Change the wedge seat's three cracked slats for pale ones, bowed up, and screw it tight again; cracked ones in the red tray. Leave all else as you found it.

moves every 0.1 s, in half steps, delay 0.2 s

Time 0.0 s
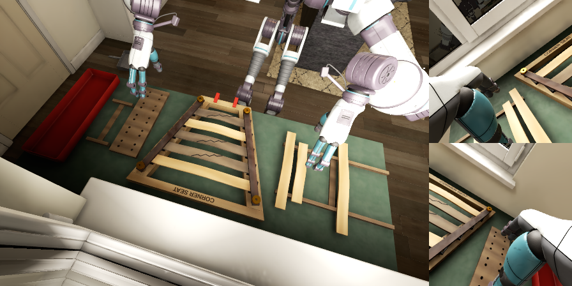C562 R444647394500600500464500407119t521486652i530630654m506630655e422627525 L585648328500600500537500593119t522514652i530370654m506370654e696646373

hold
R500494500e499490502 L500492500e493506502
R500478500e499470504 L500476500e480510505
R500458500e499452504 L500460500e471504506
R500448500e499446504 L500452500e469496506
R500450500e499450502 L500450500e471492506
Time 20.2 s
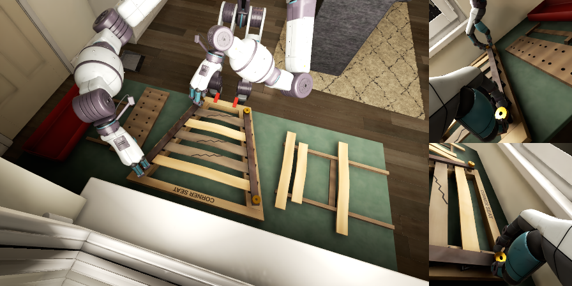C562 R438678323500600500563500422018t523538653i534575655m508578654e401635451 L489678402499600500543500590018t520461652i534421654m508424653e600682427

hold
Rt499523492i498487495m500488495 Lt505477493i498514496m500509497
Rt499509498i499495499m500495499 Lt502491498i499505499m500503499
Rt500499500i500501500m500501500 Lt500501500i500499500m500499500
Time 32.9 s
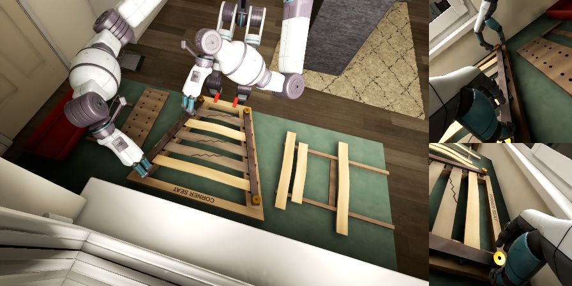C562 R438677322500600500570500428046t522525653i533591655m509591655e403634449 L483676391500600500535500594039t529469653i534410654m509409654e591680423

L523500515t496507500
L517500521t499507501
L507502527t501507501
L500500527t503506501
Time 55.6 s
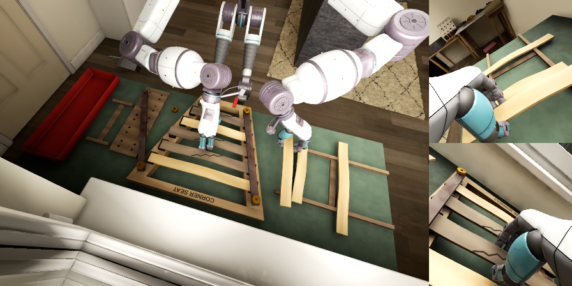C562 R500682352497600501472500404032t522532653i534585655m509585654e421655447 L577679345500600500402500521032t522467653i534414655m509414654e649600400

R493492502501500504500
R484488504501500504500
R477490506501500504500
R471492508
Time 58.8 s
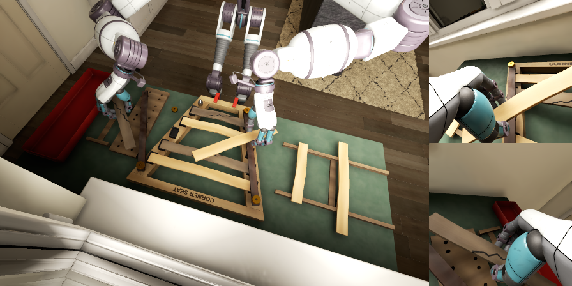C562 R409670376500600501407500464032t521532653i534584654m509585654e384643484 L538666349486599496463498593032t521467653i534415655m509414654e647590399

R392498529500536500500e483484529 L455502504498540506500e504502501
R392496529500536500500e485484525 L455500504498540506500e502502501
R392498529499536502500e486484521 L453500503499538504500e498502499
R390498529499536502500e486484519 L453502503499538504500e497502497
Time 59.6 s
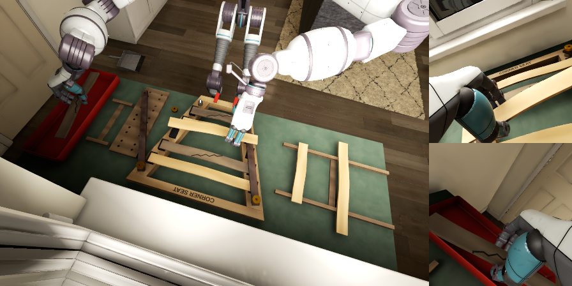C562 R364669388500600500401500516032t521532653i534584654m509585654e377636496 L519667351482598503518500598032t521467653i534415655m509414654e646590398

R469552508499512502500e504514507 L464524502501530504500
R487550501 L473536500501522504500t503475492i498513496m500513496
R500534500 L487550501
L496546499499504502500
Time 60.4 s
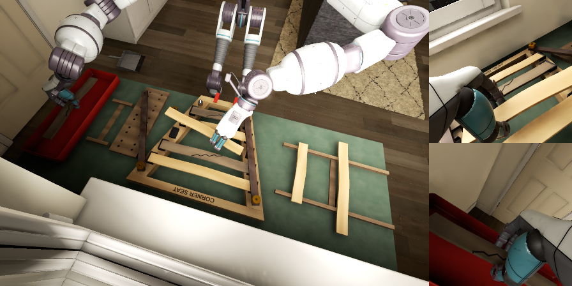C562 R353680391500600500404500528032t521532653i534584654m509585654e378638498 L509677352480598508545501589032t521467653i533415654m510415654e642595396

R502518501501500504500 L506512500501498498500
R505536504502500507500 L510522501501496498500
R505546504502500507500 L512520501
R501540502501500504500 L511510499
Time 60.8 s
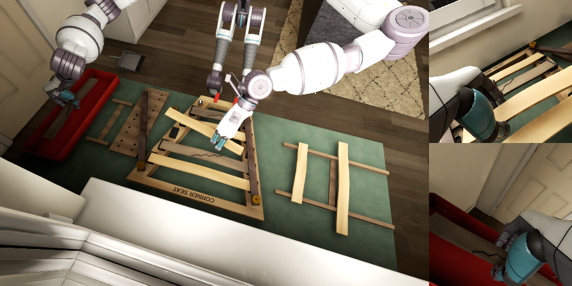C562 R353682392498600500404498528032t521532653i534584654m509585654e378639498 L510678352481598508544501590032t521467653i533415654m510415654e642595396

R501538502 L509502496e502490501
R502534501t502520495i498490497m500491497 L509498496e502488501
R500522500t500507499i499496499m500497499 L507492498e502490501
Rt500499500i500501500m500501500 L504490499502500499500e504494501
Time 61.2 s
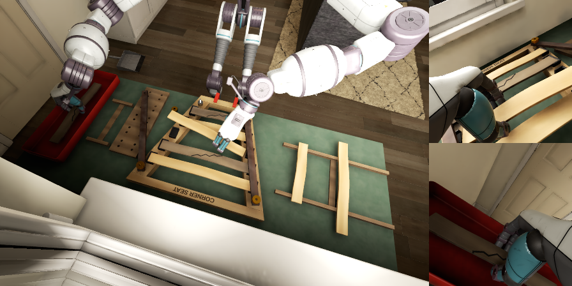C562 R354690392496600501404495528032t521532653i534585654m509585654e379642499 L512681351481598508543501590032t521467653i533415654m510415654e643597397

L506492500
Rt500499500i500501500m500501500 L507496498500498500500
Ri500501500m500501500 L507504498498494499500
Rt500497500i500503500m500503500 L502506501499490498500
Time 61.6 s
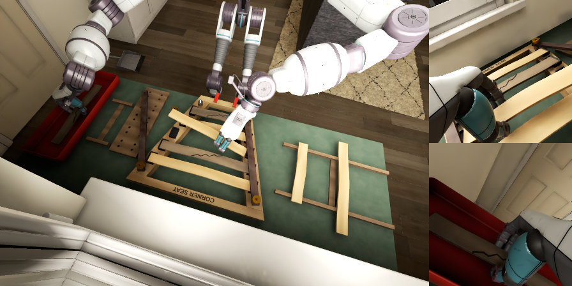C562 R354692392496600501404496528036t521530653i534586655m509587654e379643499 L513679351482598509543500590032t521467653i533415654m510415654e644595397

Rt500496500i500504500m500504500 L498506501499486496500
Rt500495500m500503500 L498506501498486493500
Ri500501500m500501500 L498506499498490493500
Rt501497500m500499500 L501506496497494495500
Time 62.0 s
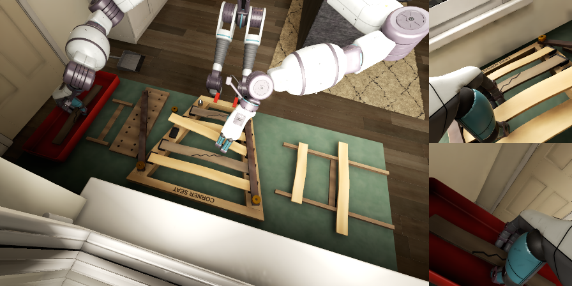C562 R354692392496600501404495528042t521528653i534590655m509590654e379643499 L514680351483598506536500593032t521467653i533415654m510414654e643596397

L500506494497496495500
L498506491498494493500t505475493i499512497m498514496
L495504490498494493500
L496504491500494494500
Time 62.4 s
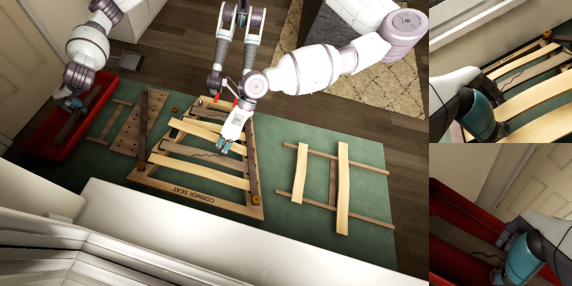C562 R354692392496600501404496528044t522525653i534590655m509590654e379643499 L514682350487599504532501595032t520467653i533415654m510414654e640597395

hold
hold
Rt500501500 L500500500
hold
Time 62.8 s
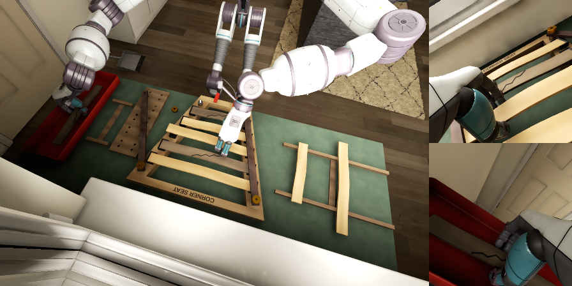C562 R354692392496600501404496528045t522525653i534590655m509590654e379643499 L514682348490599503529500596032t521467653i534415654m508415655e637597394

L500500500
L507500498498498499500
Rt499501500 L511502497496496499500
L514504496497496497500e506494502
Rt499501500 L514504496
L512502495
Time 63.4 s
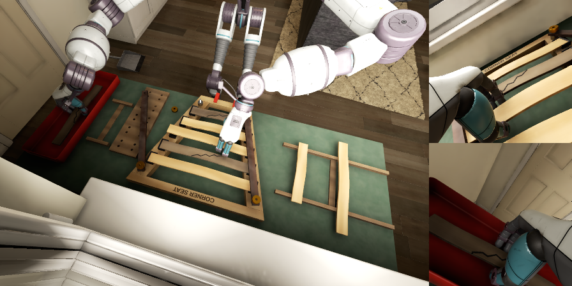C562 R354692392496600501404496528044t522526653i534590655m509590654e379643499 L515683348491600501528501596032t521467653i534415654m508415655e638597394

Rt500501500 L511502499501500498500
L504502499499500498500
L500504500497500495500
L498504499499496496500
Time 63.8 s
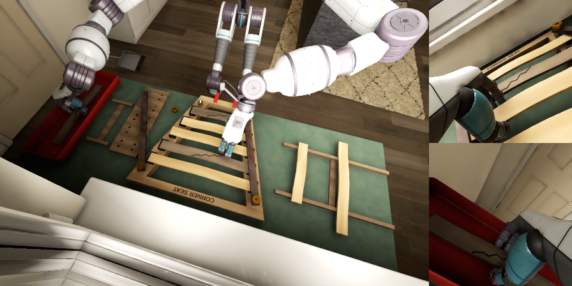C562 R354692392496600501404496528043t521527653i534590655m509590654e379643499 L517683347493600501528501596032t521467653i534415654m508415655e638596394

R500496500 L499504498
R500472500e494484500 L500504500501500498500
R504444499500498500500t500501500i500498500m500499500e490474499 L501506504499504498500t503480495i499509498m500510497
R521420498500494500500t500504500i499497500m500498500e488472499 Lt501493499i500503499m500503499
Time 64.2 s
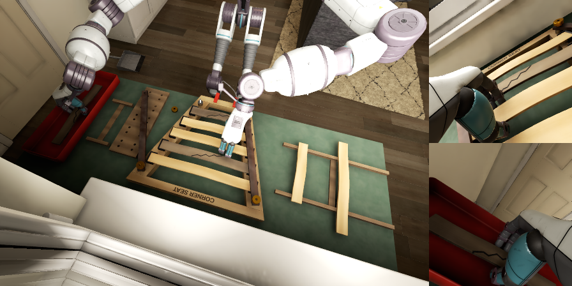C562 R354692392496600501404496528042t521527653i534590655m509590654e379643499 L517684347495600500527502596032t521467653i534415654m508415655e637596393

R544416498500488500500t500500501i500499500m500499500e490476497 L498506501501500498500t499500500i500499500m500499500
R574438496500480500500t500505499i499497499m500497499e494488500 L498504499t500501500
R598468493501472498500t500499500i500501500m500500501 Lm500499500
R613494491502468499500t500499500 Lt500501500i500499500m500498500
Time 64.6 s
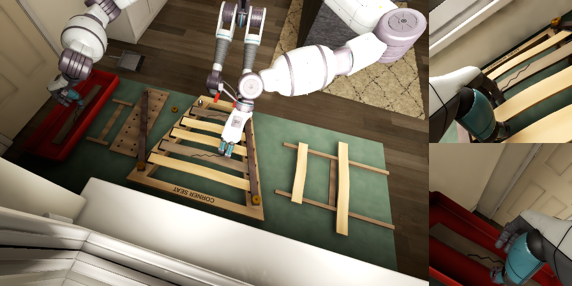C562 R358678392495600501403495524038t521529653i534588655m509588654e377638499 L517684347497600498528503596034t521468653i534414654m509414655e636596393

R615496490502466499500i500501501m500501501e506510493 L501500498t500502500i500497500m500496500
R617498492503466497500e507508490 L504478499502496501500t500503500i500496500m500495500
R614496493501468496500e510510486 L513452498502492501500i500498500m500494500
R616494494501468498500e514516481 L531440492502480501500t501502500m500498500
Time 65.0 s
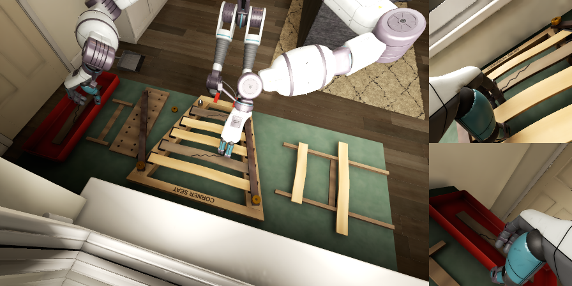C562 R380673391495600500400495503039t521529653i533589655m509588655e378639499 L517684347497600498528502596037t521470654i534412654m508413654e636596393

R616494494501468498500e515516475 L553452490502470499500i500501500m500501500
R616496494503468497500e515514471 L564474487502462499500
R614496493503468497500e516512467 L567488484500460500500
R614496493501468498500e519512464 L565496485500462500500
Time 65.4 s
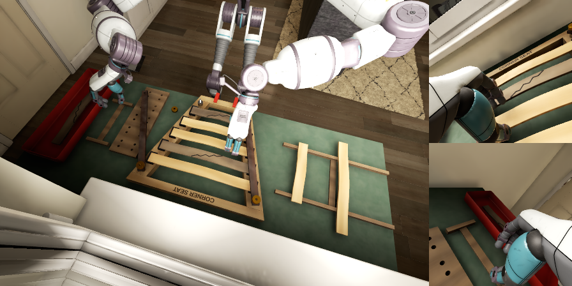C562 R403672389496600499402496480039t521528653i533588655m509588655e380642495 L523674346497600499515501599043t521473653i534410654m508409655e640591395

R615496491501466498500e522514460 L566498488501462498500
R614494493501466498500e525514457 L566498488502462499500
R614496493501468498500e530518454 L566498488502460499500
R614494493501468498500e533518451 L565498485501460498500
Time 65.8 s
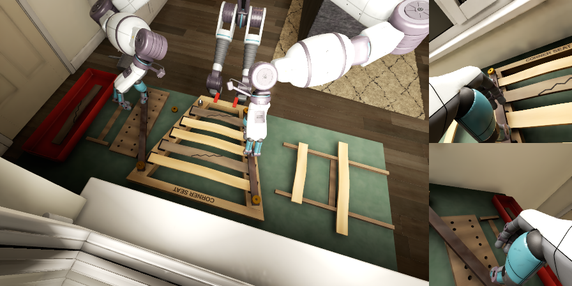C562 R427671388496600499409496458039t521528653i533588655m509588655e384644488 L537672343497600499488501599042t521473653i534411654m508410655e645591398

R614496493503468497500e537518450 L564498487501462498500
R612494493503468497500e540518449 L566500488501462498500
R612494493501468498500e542516448 L567498486501460498500
R614496493501468498500e543516446 L564500487502460499500
